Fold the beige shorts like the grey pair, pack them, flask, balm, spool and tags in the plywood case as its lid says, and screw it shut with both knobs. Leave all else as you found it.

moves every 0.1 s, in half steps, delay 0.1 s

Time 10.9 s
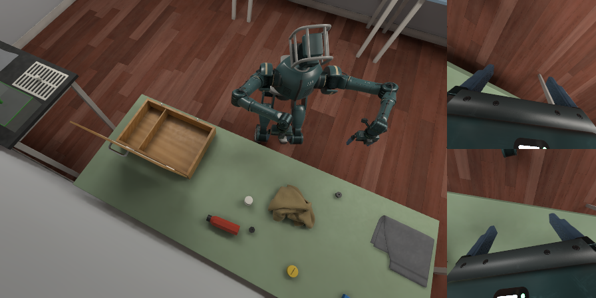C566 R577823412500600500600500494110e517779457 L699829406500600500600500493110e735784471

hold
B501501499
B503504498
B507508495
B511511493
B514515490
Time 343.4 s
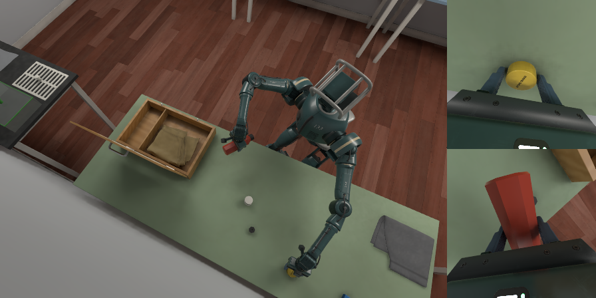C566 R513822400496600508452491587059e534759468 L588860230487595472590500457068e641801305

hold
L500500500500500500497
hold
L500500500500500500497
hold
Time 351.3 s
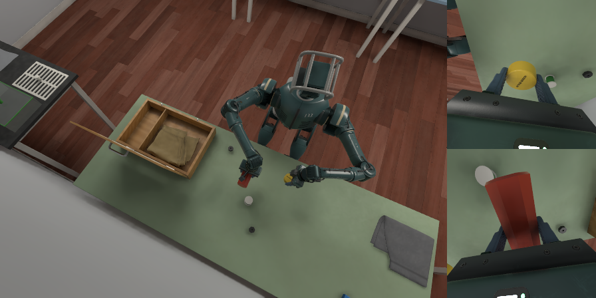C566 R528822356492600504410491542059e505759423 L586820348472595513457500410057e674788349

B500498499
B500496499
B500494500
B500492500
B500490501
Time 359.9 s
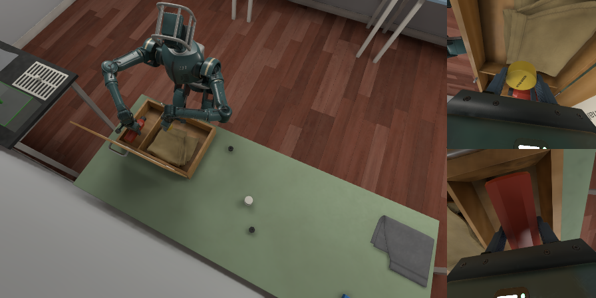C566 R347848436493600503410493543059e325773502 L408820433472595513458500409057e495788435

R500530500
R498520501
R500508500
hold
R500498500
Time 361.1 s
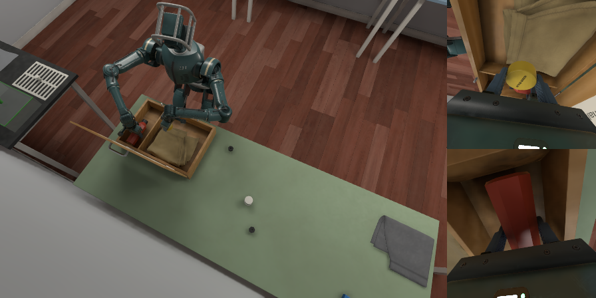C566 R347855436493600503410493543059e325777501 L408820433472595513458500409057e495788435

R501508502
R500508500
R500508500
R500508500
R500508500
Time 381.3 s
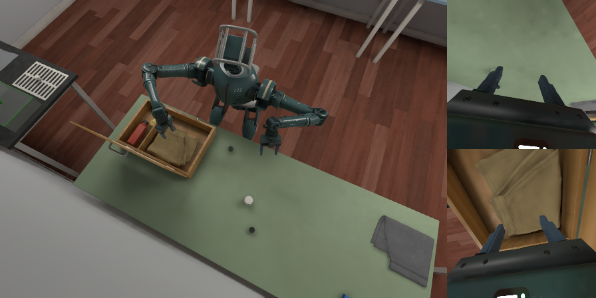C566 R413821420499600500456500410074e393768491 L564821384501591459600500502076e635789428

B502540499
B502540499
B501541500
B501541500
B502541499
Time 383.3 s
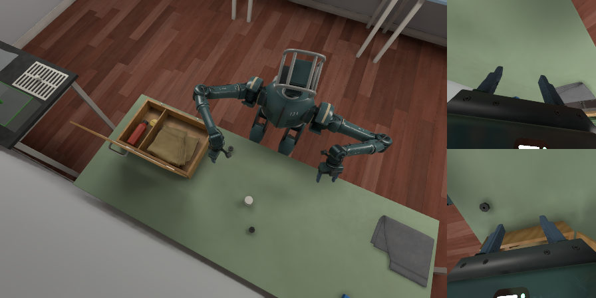C566 R490821380499600500455500411074e469768452 L641821343500591459600500501076e711789387

B501532499
B501531500
B501531500
B501530499
B501528499
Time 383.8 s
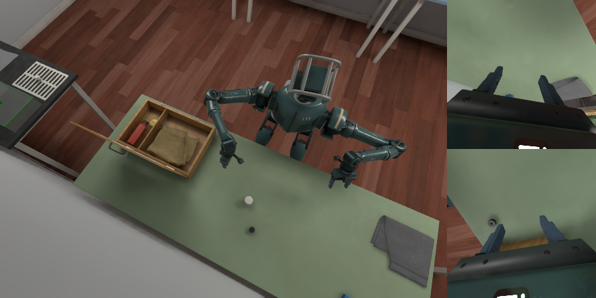C566 R504821373499600500455500411074e484768445 L655821335500591459600500501076e726789378

B501527500
B501526500
B501525500
B501523499
B501522499
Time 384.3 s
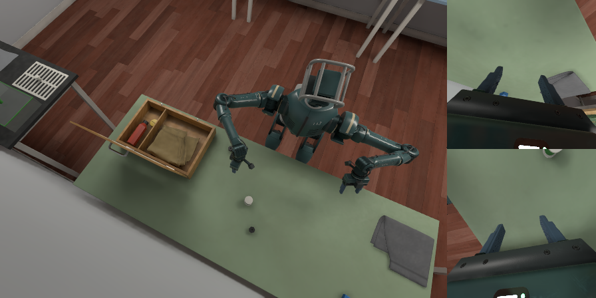C566 R518821366499600500455500411074e496768438 L669821328500591459600500501076e738789372

B501521500
B501520500
B501518500
B501516500
B500515500
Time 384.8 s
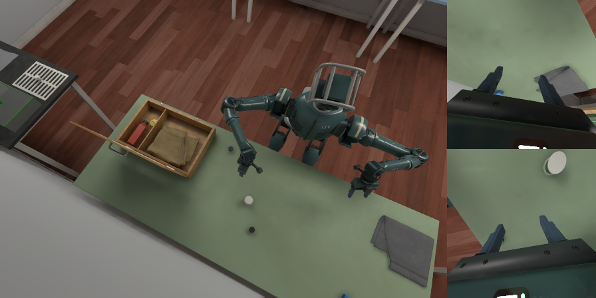C566 R527821361499600500454500411074e506768433 L678821323500591459600500501076e747789366

B500514500
B500513500
B501511499
B501509499
B500508500
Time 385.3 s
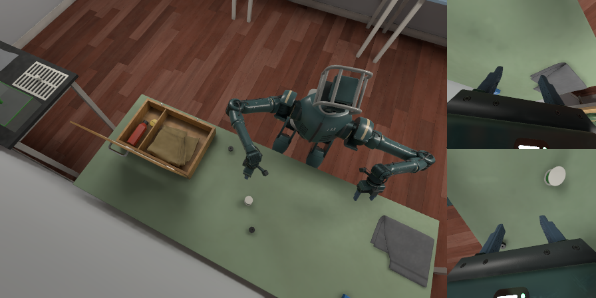C566 R532821358499600500454500411074e511768430 L683821320500591459600500501076e753789363

B500507500
B500505500
B500503500
hold
hold
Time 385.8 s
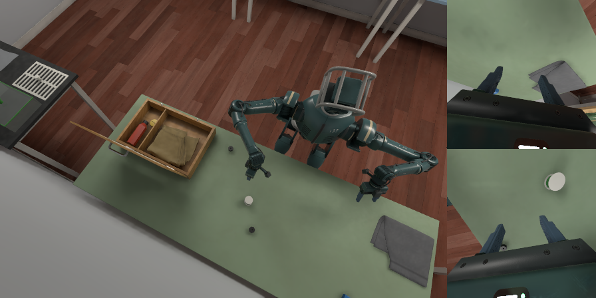C566 R535821357499600500454500411074e514768429 L685821319500591459600500501076e755789362

hold
R499508490
R499516475500500500503
R496526461
R497532451500498500500
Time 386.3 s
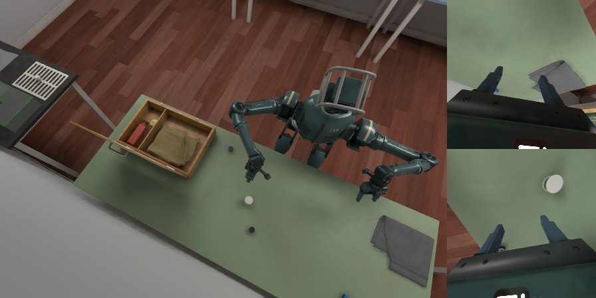C566 R534825351499600500454500411077e515769425 L685821319500591459600500501076e755789362

R497538442
R495542439
R495544437500498500500
R495542437
R494538441
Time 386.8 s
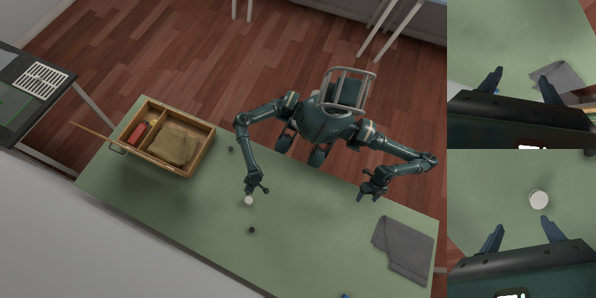C566 R533835335500600501456501410077e521775409 L685821319500591459600500501076e755789362

R496534447497498499500
R498528459
R497520471
R498510486
hold
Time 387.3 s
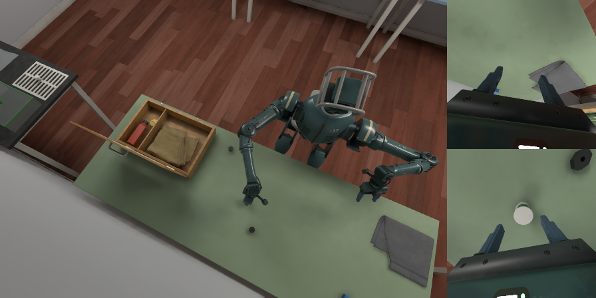C566 R532842326500600500457500410077e526779400 L685821319500591459600500501076e755789362

hold
R500506500
R499514498500500500497
R499526498
R499534498501500502497
R500540500
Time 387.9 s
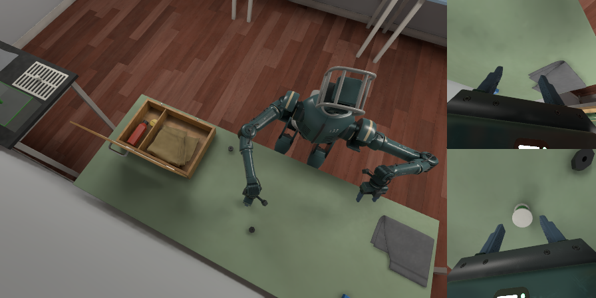C566 R532846325500600500457500410071e527782400 L685821319500591459600500501076e755789362

R499540498
R499540498
R499536498500500500497
R500528500
R500518500
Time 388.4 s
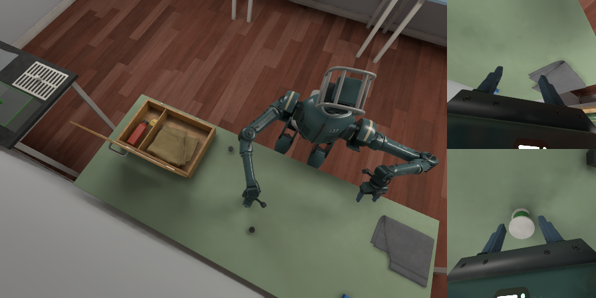C566 R532857325499600500457500410068e527787399 L685821319500591459600500501076e755789362

R499510498
hold
hold
hold
R501500502500500500497
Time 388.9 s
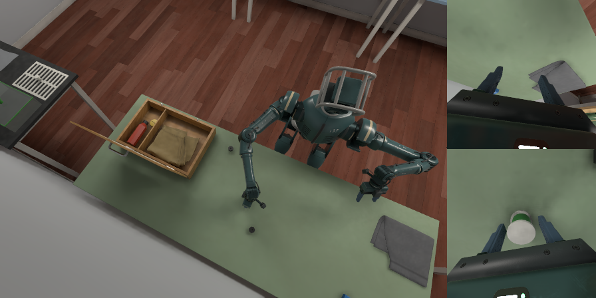C566 R532859325499600500457500410068e527788398 L685821319500591459600500501076e755789362

hold
R500500500500500500497
hold
R500500500500500500497
hold
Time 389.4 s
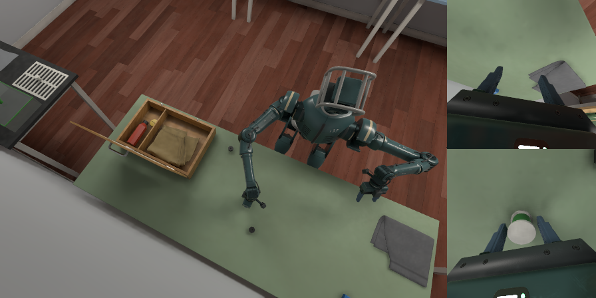C566 R532859325499600500457500410059e527788398 L685821319500591459600500501076e755789362

R500500500500500500497
hold
R500500500500500500497
hold
R500500500500500500497
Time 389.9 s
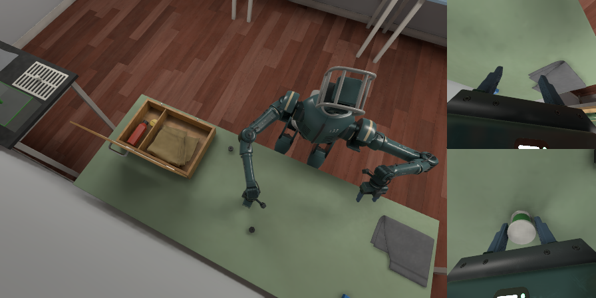C566 R532859325499600500457500410053e527788398 L685821319500591459600500501076e755789362

hold
R500500500500500500497
hold
R500500500500500500497
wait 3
R501482502e499486503
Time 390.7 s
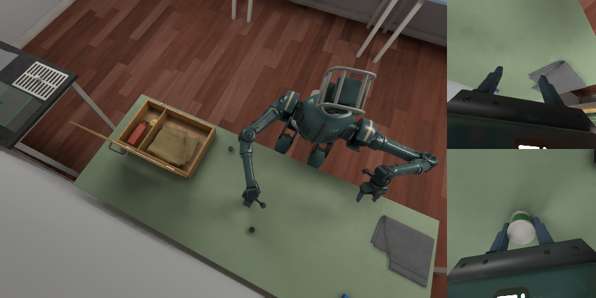C566 R532859325499600500457500410047e527788398 L685821319500591459600500501076e755789362

R503464503e497476505
R508444504e498466507
R512432505499500498500
R521426506
R530430508
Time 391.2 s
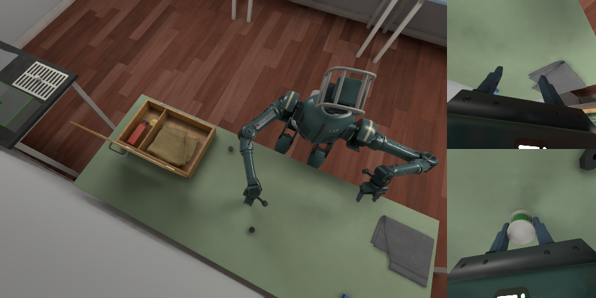C566 R534845326500600500457500410047e526779401 L685821319500591459600500501076e755789362

R540434506
R552438505
R566442504
R575448504500502500500
R581454504
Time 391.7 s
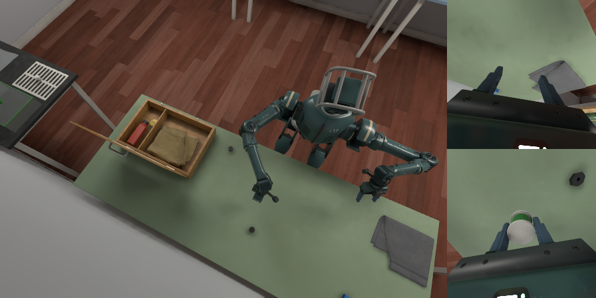C566 R548828327500600500456500410047e529770400 L685821319500591459600500501076e755789362

R579464505
R566476502
R549484502
R525492500
hold
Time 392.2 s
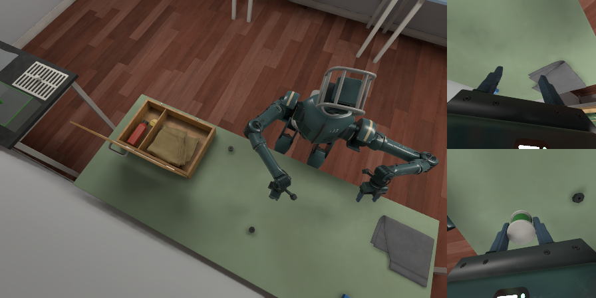C566 R565820328500600499456500410047e534766397 L685821319500591459600500501076e755789362

R500500500
hold
hold
B499502497
B498506493
B497511488
